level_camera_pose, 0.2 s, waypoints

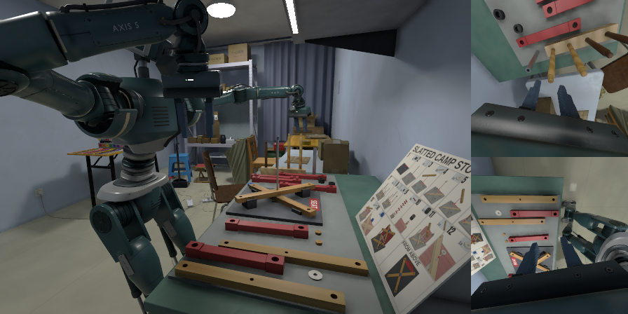R -82 39 487, 0 98 19, -100 -2 7, 43. L 359 102 1247, 20 97 17, -67 0 74, 34. Base. Camera 375, -1 19 98, 100 3 0
R480510372500598519400498507043 L590526562520597517433500574034 B500500500

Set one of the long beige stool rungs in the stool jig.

L590527562
